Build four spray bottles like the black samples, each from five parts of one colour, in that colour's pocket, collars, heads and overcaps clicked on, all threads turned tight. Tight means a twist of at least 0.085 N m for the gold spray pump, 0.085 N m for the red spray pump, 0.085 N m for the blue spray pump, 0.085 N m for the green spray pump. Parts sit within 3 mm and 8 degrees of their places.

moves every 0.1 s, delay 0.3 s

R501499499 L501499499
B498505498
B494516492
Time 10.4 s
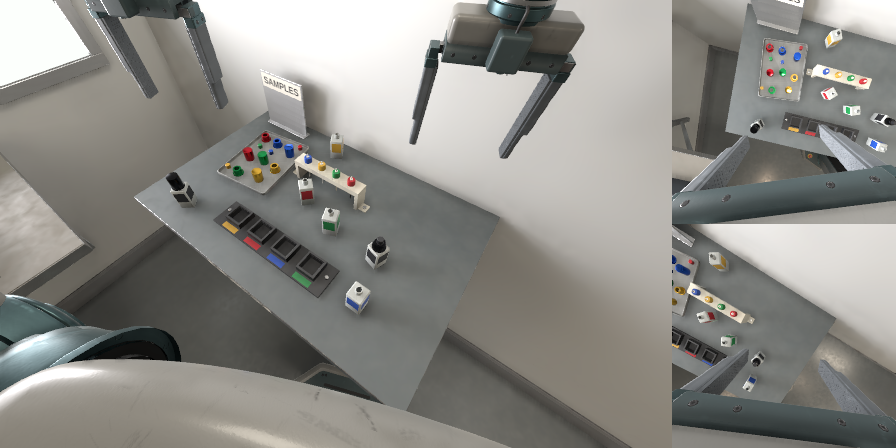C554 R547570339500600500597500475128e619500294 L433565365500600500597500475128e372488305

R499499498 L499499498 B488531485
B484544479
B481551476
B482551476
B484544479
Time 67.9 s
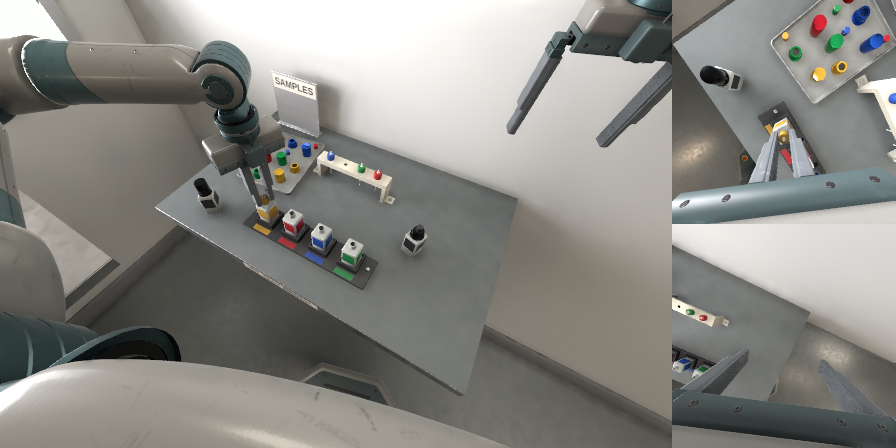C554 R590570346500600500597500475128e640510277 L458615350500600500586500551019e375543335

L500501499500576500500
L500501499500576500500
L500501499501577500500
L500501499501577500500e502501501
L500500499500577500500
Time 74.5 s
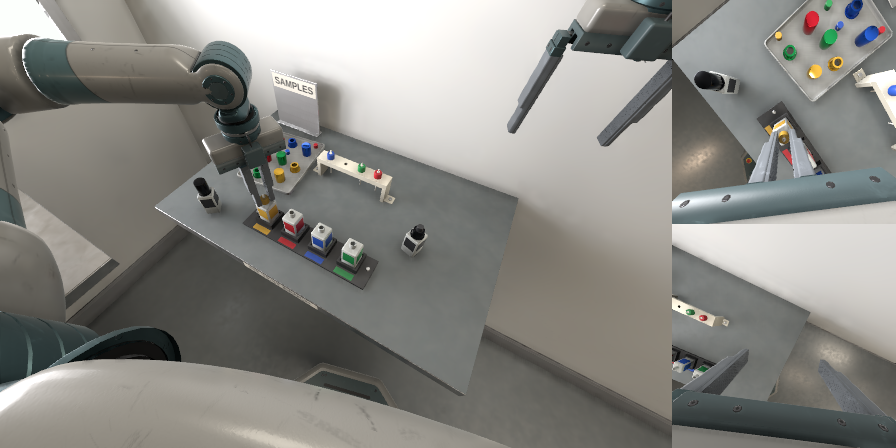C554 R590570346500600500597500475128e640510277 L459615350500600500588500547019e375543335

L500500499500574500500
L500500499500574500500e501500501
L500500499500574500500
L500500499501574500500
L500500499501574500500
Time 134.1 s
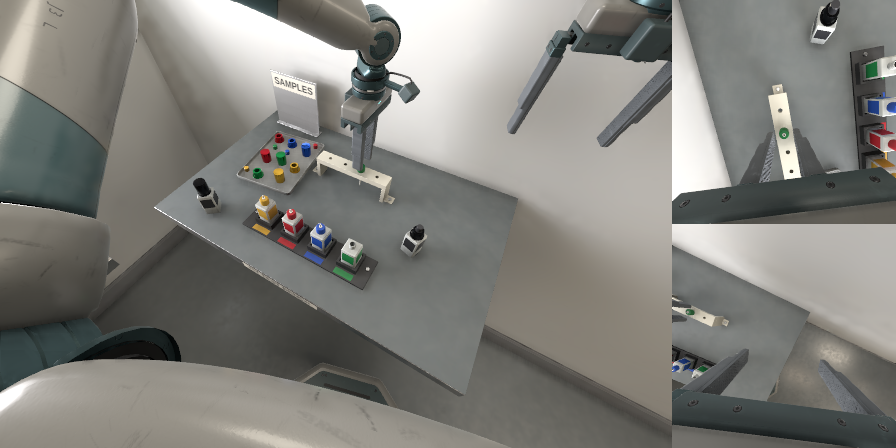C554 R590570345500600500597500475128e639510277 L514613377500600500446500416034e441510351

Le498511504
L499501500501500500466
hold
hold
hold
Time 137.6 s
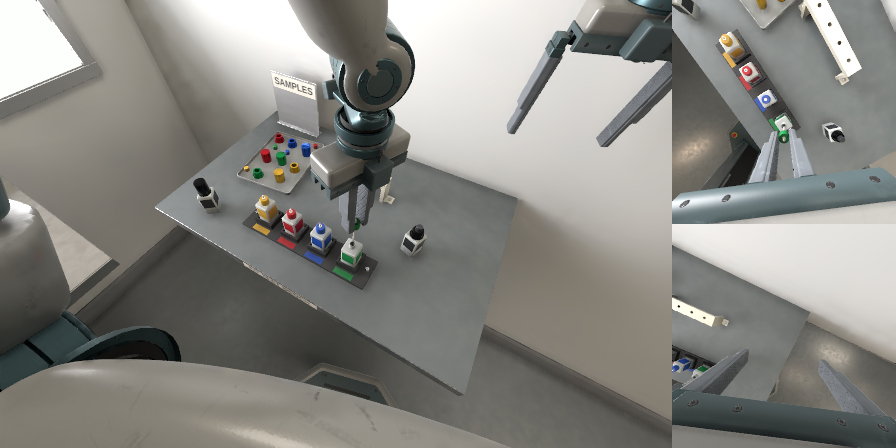C554 R590570346500600500597500475128e639510277 L507598321500600500583500557019e460460307

hold
L498500500
hold
hold
L499499499
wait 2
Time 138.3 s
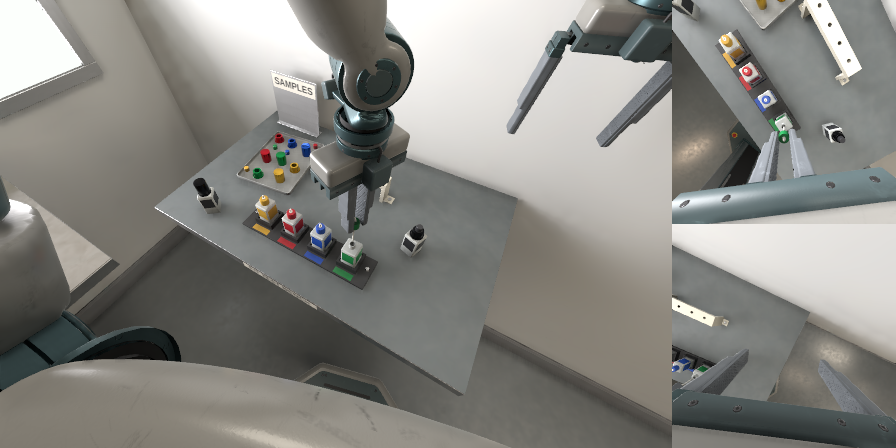C554 R590570346500600500597500475128e639510277 L506598321500600500583500556019e460460307

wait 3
L498501499
L498502498e498505507
L498504498e498506510
L499506498500499500500e498508512
L499510499500493500500e504509512
L499516499500486500500e510511512
L499521499500477500500e515513514
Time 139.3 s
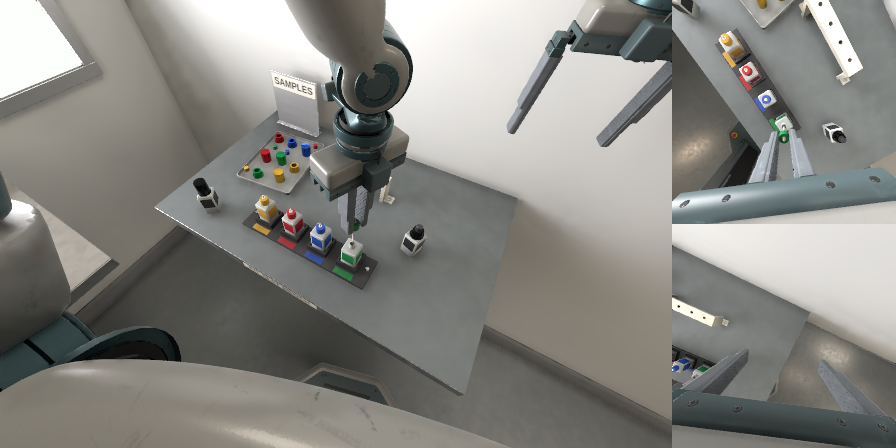C554 R590570346500600500597500475128e639510277 L506599321500600500583500556019e460461308

L499525499500471500500e519515514
L499525499500470499500e522513510
L499523499501474499500e524512506
L499518499501484499500e519510506
L499514499501492500500e512510509
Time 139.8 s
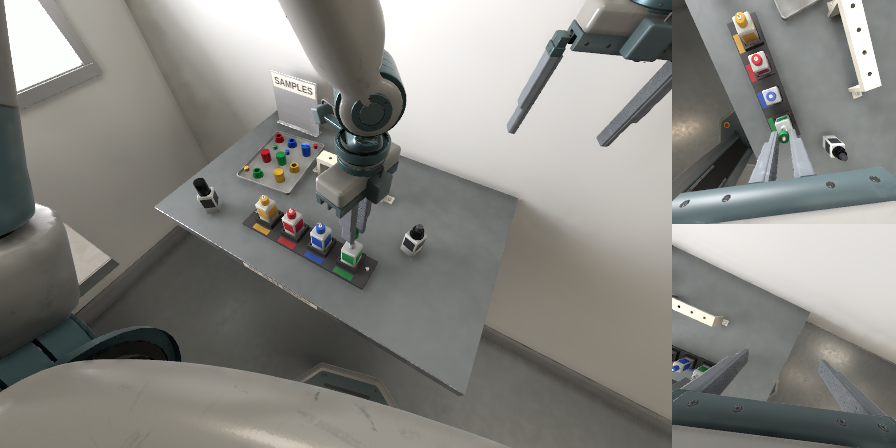C554 R590570346500600500597500475128e639510277 L507606320500600500565500576019e464464312

L499510499
L499508499500502500500
L499505500500516500500
L499502499500533500500
L499501498500553500500e463522538
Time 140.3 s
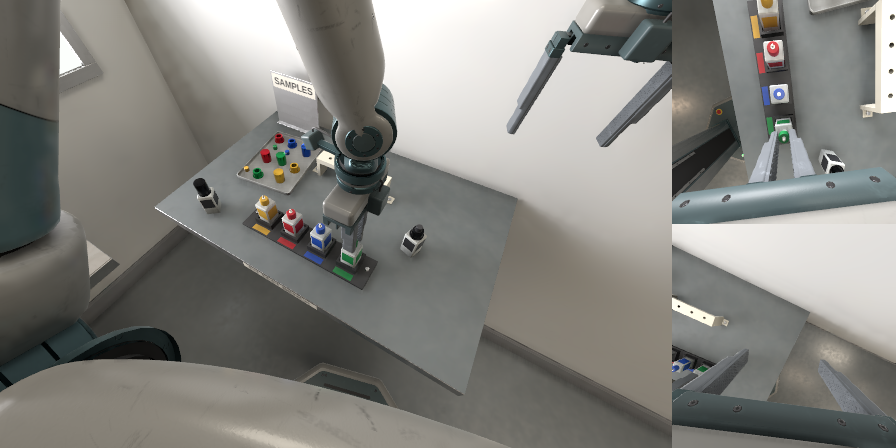C554 R589570346500600500597500475128e639510277 L506614320500600500550500587019e471469315

L498500498499566500500e439543561
L498500499499573500500e427561574
L498500501499575500500
L498501502500575500500
L499500501500575500500
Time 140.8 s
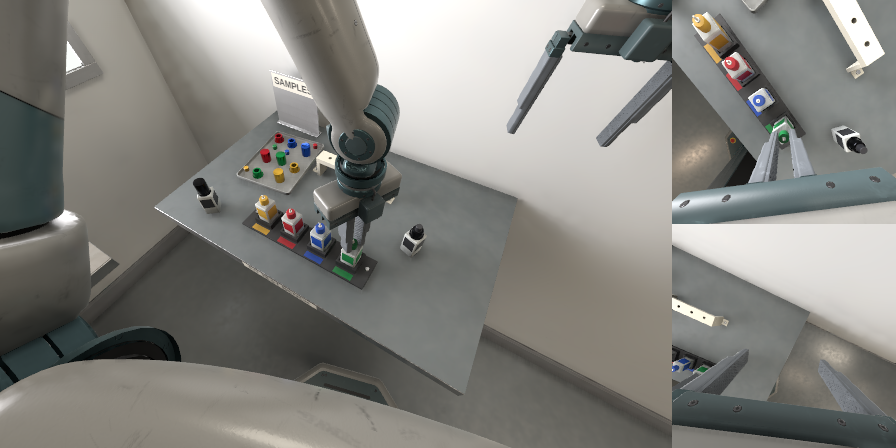C554 R589570346500600500597500475128e639510278 L506614320499600501590500544019e463474324

L499500499501576500500
L499500499500576500500e485522514
L499500500500576500500
L499500500500576500500e489519511
L499500499500577499500
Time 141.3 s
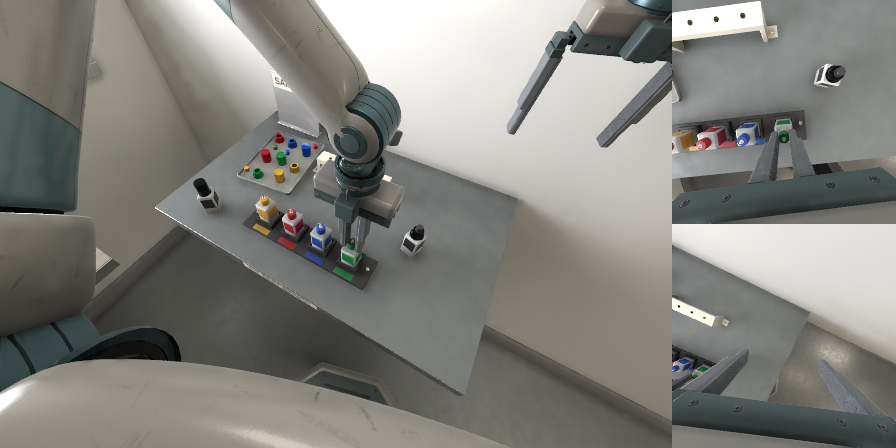C554 R590570346500600500597500475128e639510277 L506615320500600500582501442019e446492342

L499500499500577499500e490517510
L499500499500577500500
L500500499500576500500
L500500499500576500500e493516508
L500499499500576500500
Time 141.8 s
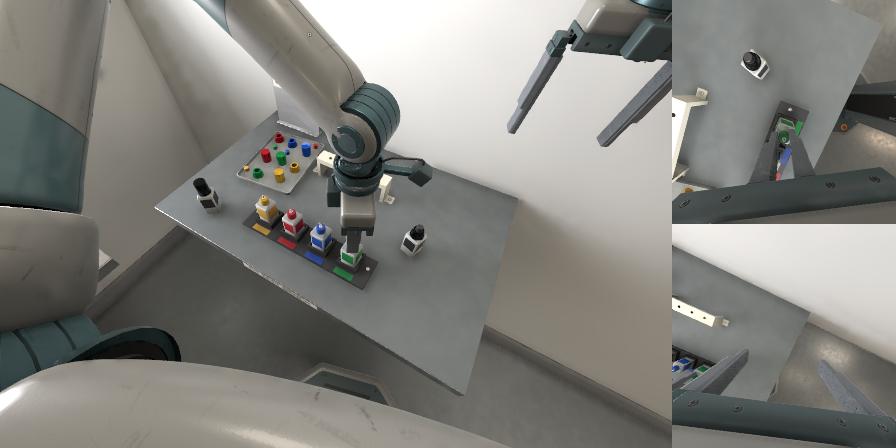C554 R590570346500600500597500475128e639510277 L506615321500600500487500401019e441499346

L499499499500577500500
L499499499500577500500e494515506
L499500499500577500500
L499500499500576501500e496513505
L499500498500576501500
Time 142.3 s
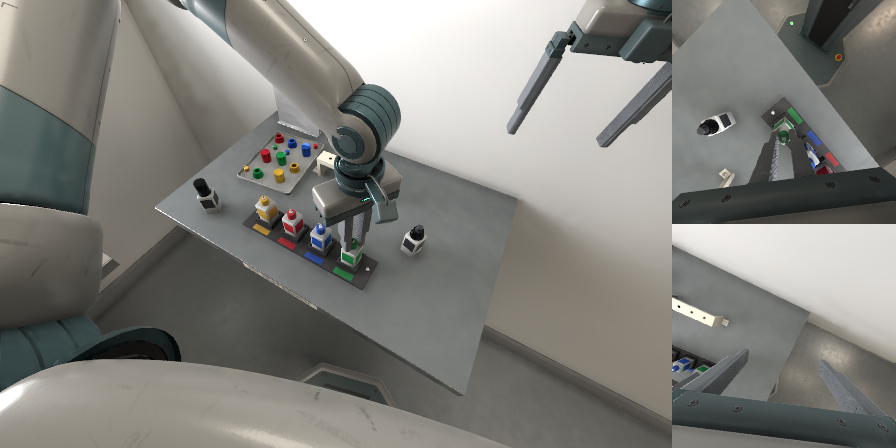C554 R590570346500600500597500475128e639510277 L506615321500600501407500464019e439505349

L500499498500574501500e497512505
L499499499500565500500
L499499499499552500500
L499500499499533500500e498505502
L499500499
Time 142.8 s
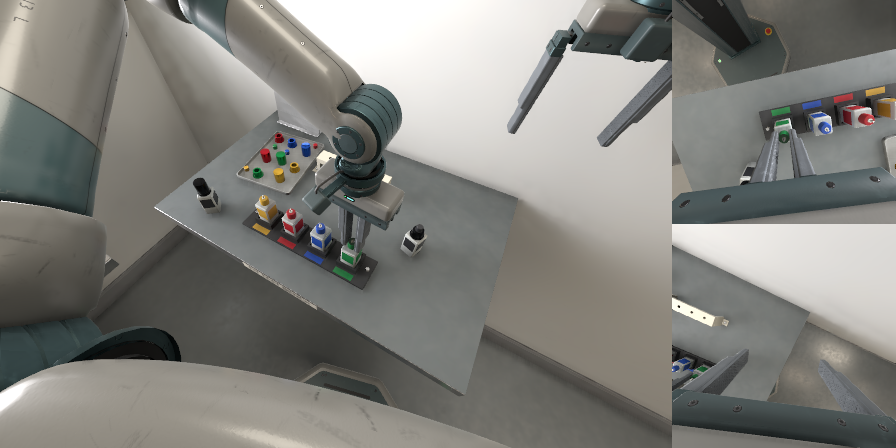C554 R590570346500600500597500475128e639510277 L507615320500600501424499565019e437510351

hold
hold
hold
hold
L499499499500500500512
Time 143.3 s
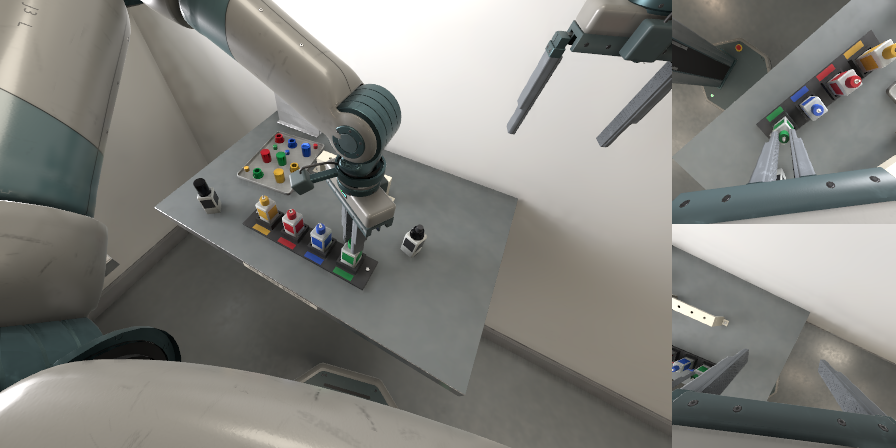C554 R590570346500600500597500475128e639510277 L507615321500600500453500588019e436512351

hold
hold
hold
L499499499500492500500
L499500499500477500500
L499500499500459500500
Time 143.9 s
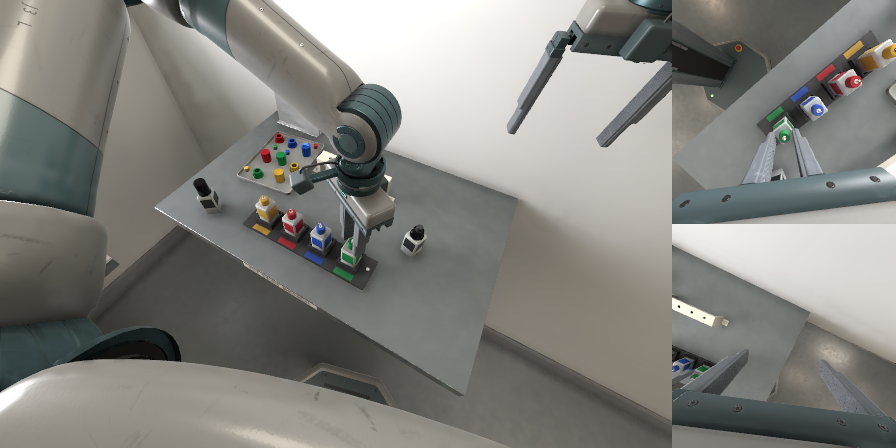C554 R590570346500600500597500475128e640510277 L507615321500600500453500588031e436511351

L498500499500444500500e502494497
L498499500500434500500
L499499499500430500500
L499498499500428500500e503489496
L499499499500428500500
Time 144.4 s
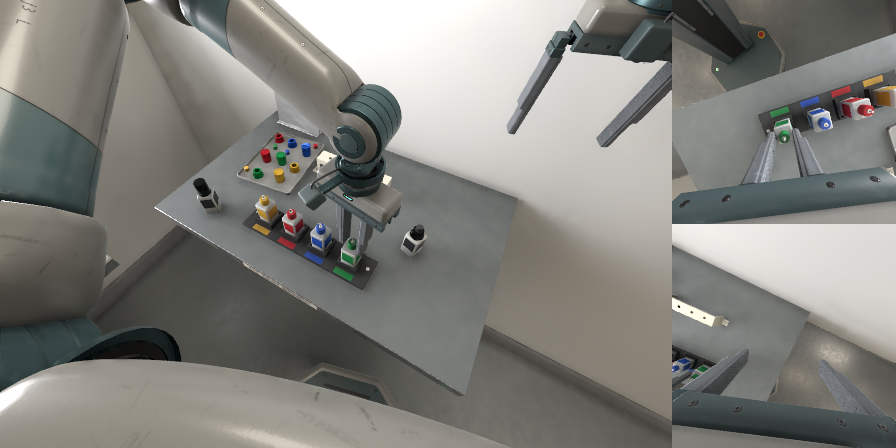C554 R590570346500600500597500475128e640510277 L506615320500600500419500558031e437511351

L499499500501427500500
L499499499501427500500e504489496
L498499499500427500500e506487494
L499499499500428500500
L499499499500428500500
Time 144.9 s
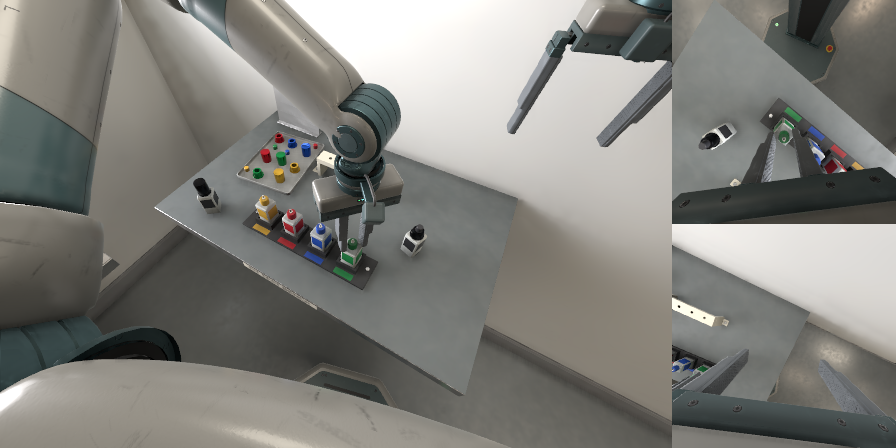C554 R590570346500600500597500475128e639510277 L506615321500600500408500462031e438506349

L499500499500428500500e506488494
L498500499500427500500
L498499499500427500500e507486492
L499499498500427500500
L500499499500428499500e509485491
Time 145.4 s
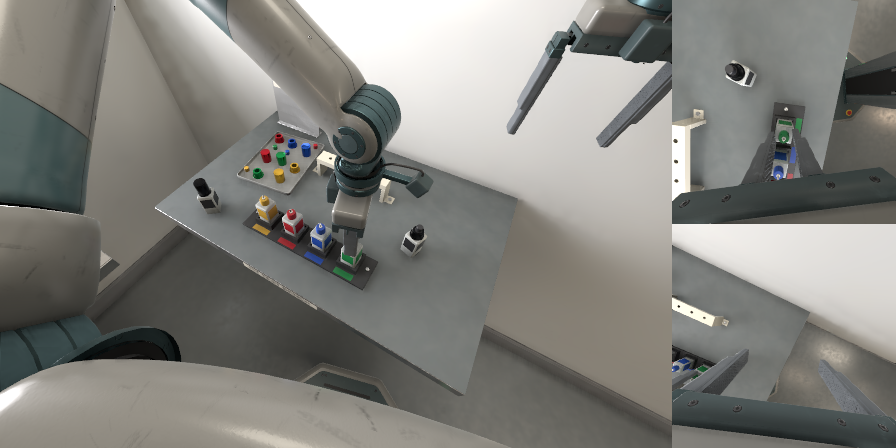C554 R590570346500600500597500475128e639510277 L506615321500600500485500401031e441501347

L500499499500428499500
L499499499500428500500
L499499498500427500500e511485490
L499500499500427500500
L500499499500433499500e507491493
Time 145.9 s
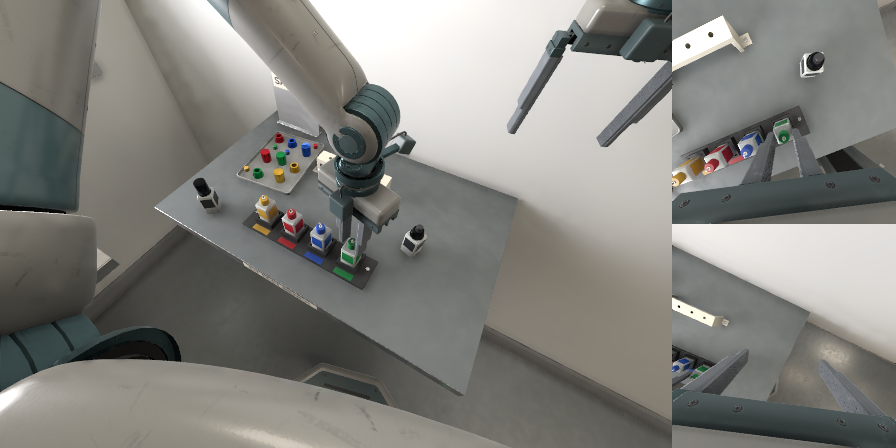C554 R590570346500600500597500475128e639510277 L506615320500600500577500436031e444494343

L499499499500444499500e500500500
L499499499500461500469
L499500499500478500500
hold
hold
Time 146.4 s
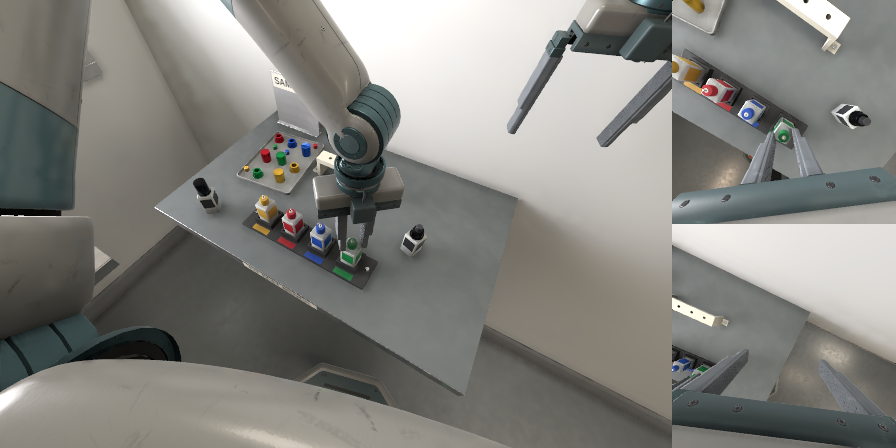C554 R590570346500600500597500475128e639510277 L506615320500600500597500523031e448489339

L499500499500508500500
L499500499500524500500
L498500500500544500500
L498500500500560499500
L498500500500570499500e486520512
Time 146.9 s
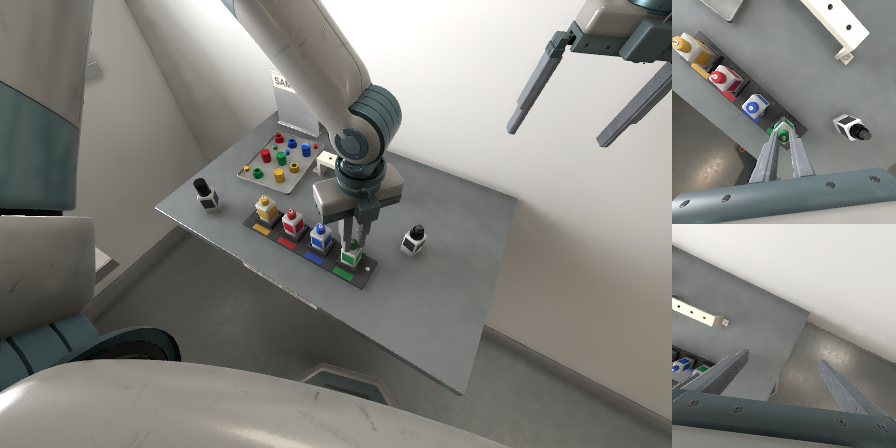C554 R590570346500600500597500475128e639510277 L506615320500600500595500532019e448489340

L499500499500574500500
L499500499500576500500e491518510
L499500499500577500500
L499500500500577500500e491517509
L499500500500577500500
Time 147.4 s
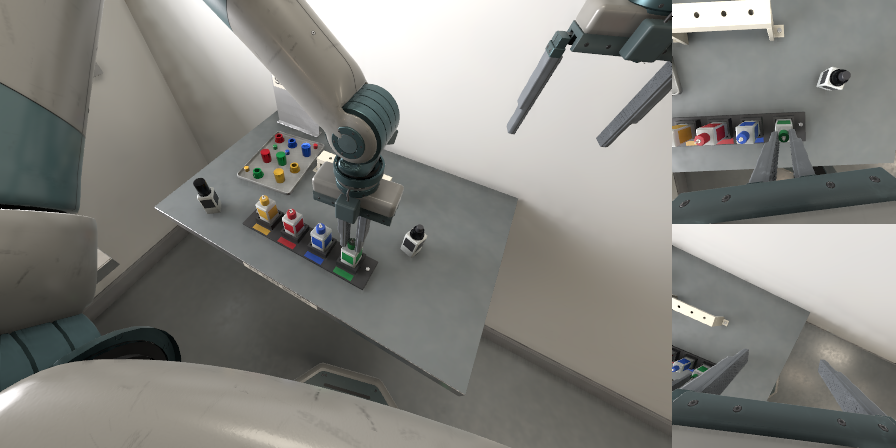C554 R590570346500600500597500475128e640510277 L506615320500600500585500448019e443496344

L499500499500577500500e493515508
L499500499500577500500
L499500499500576500500e494514507
L500500499500576500500
L500500499500577500500
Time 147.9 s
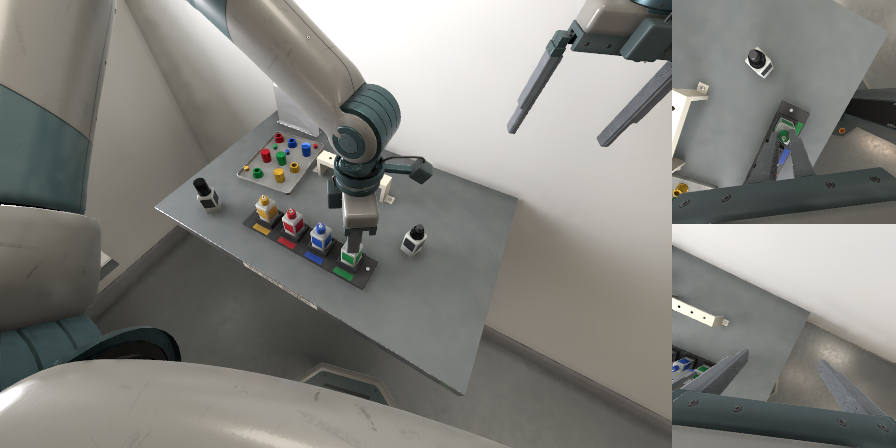C554 R590570346500600500597500475128e640510277 L506615321500600500494500400019e440502347

L500500499500577500500e495514506
L499500499500577500500
L499500499500577500500
L499500499500577500500e496513504
L499500499500577500500
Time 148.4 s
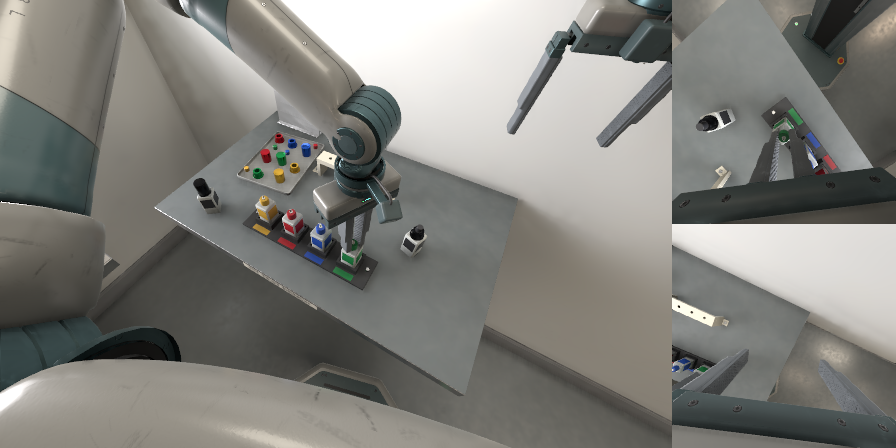C554 R590570346500600500597500475128e640510277 L506615321500600501409500459019e438508350

L499500499500577501500
L499500499500577501500e498511504
L499500498500577501500
L499500498500576500500e498510503
L499500499500570500500
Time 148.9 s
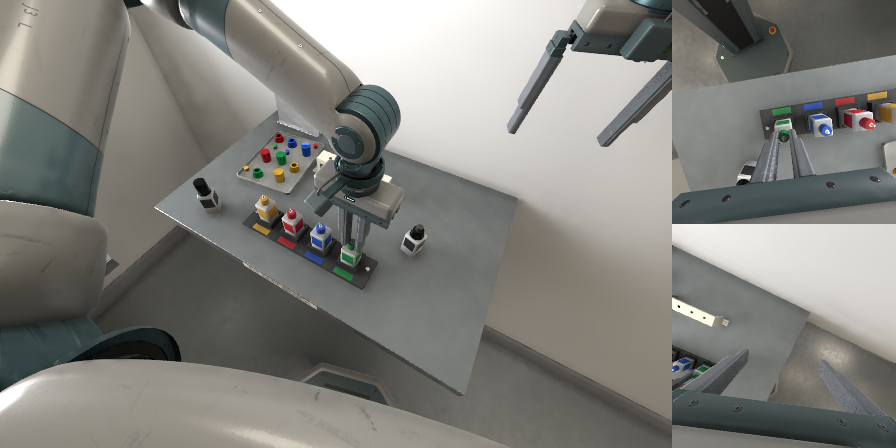C554 R590570346500600500597500475128e639510277 L507615321500600500421500562019e436512351

L499500499500559500500
L499500499500542500500
L499500499500524500500
hold
hold
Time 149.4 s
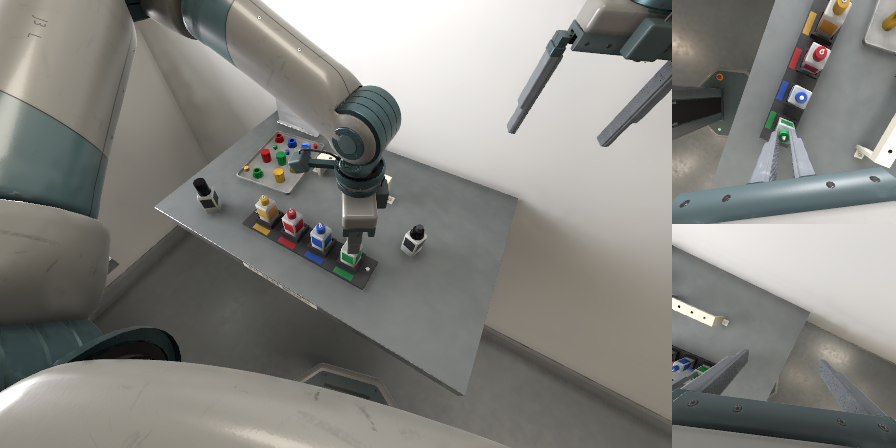C554 R590570346500600500597500475128e639510277 L507615320500600500507500600019e435516353

hold
hold
L499500499500500500512
hold
hold
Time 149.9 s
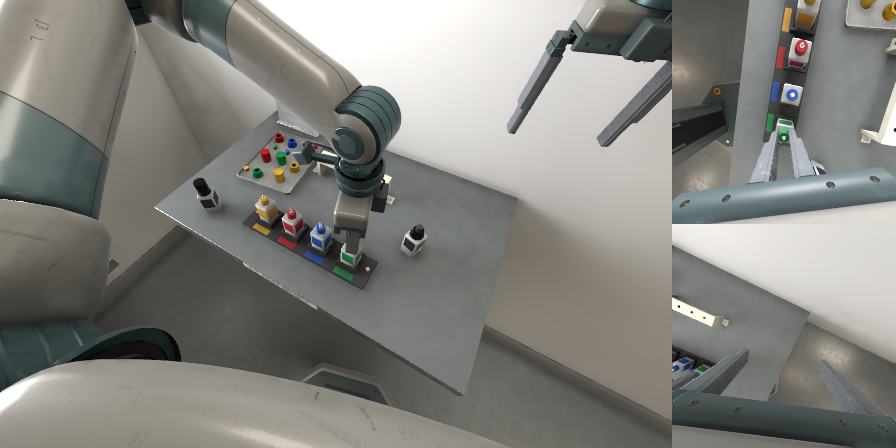C554 R590570346500600500597500475128e639510277 L507615320500600500521500598019e435517353

hold
L499499499500498500500
L499499499500485500500e501496499
L499499500500469500500
L499499500500451500500
L499499500500440500500e503493497
L499499500500433500500
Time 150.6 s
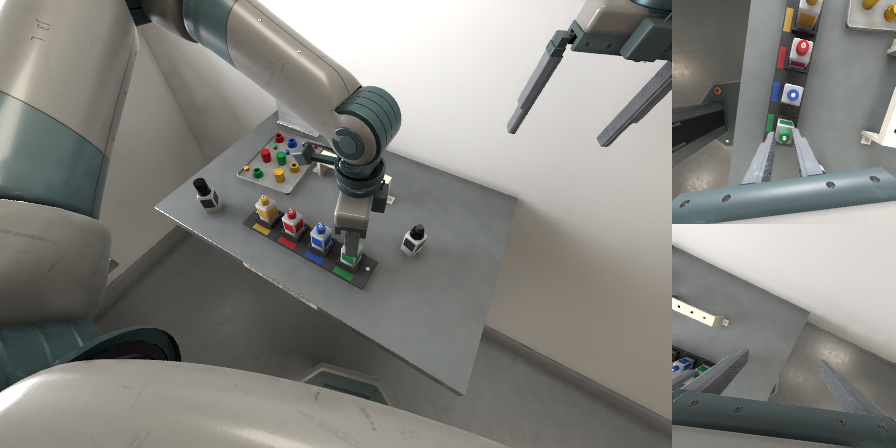C554 R590570346500600500597500475128e639510277 L507615320500600500518500598031e435517353

L499499500501430500500
L499499499501429500500e504492497
L499499499500429500500
L499499499500429499500e502490496
L499500499500429499500
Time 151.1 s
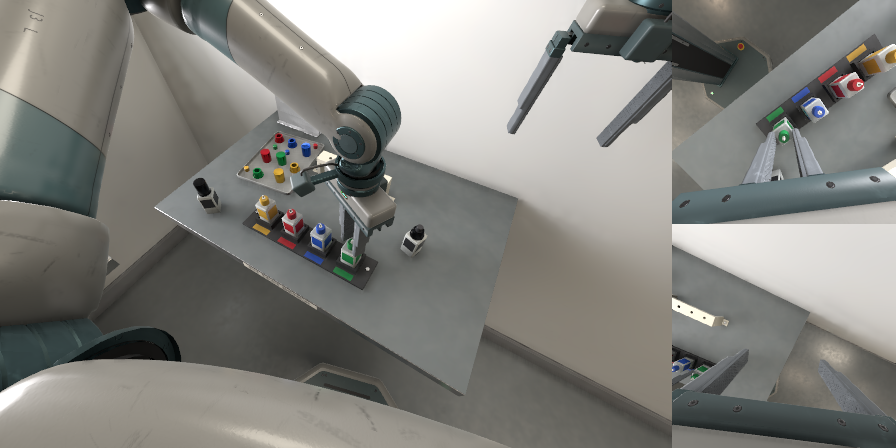C554 R590570346500600500597500475128e639510277 L506615321500600500441500581031e436513352

L498500499500429500500
L499499499500429500500e503491497
L499499500500429500500
L499499499500429500500e505489495
L499499498500429500500
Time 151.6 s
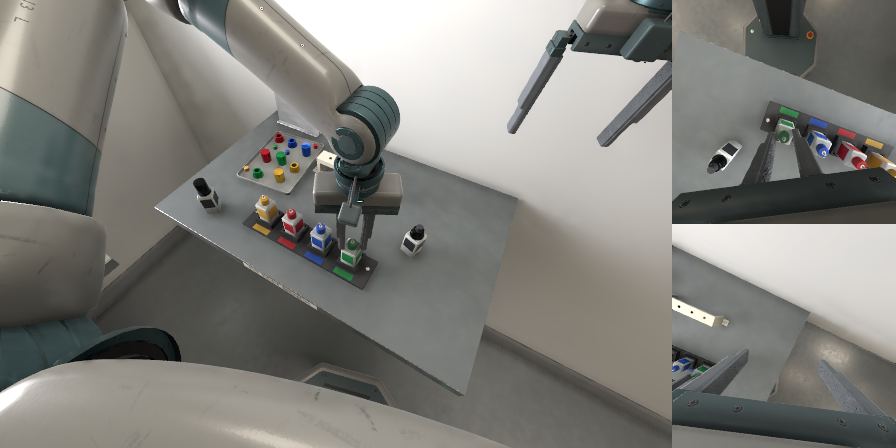C554 R590570346500600500597500475128e639510277 L506616321500600500400500494031e437510351

L498499499500431500500
L499499499500440500500e504491496
L499500499500452500469
L499500499500470500500
L499499499
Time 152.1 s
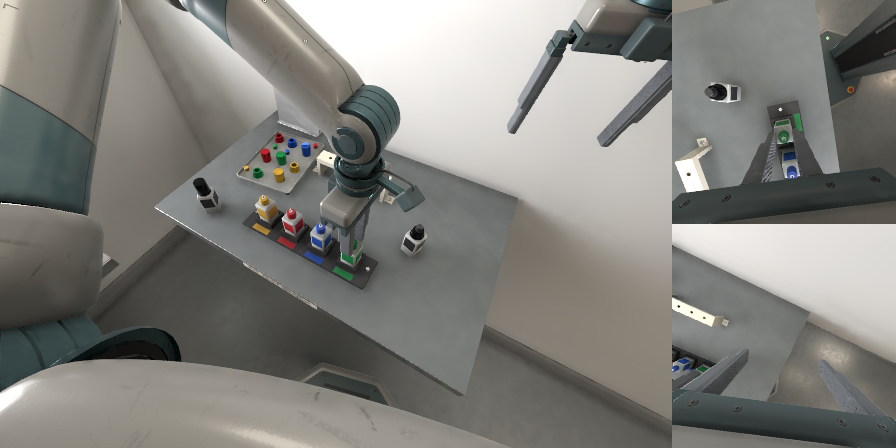C554 R590570346500600500597500475128e639509277 L506615321500600500451500413031e439505349

hold
L499499499500501500500
L499499499500515500500
L499500499500531500500
L499500500500548500500e496509505
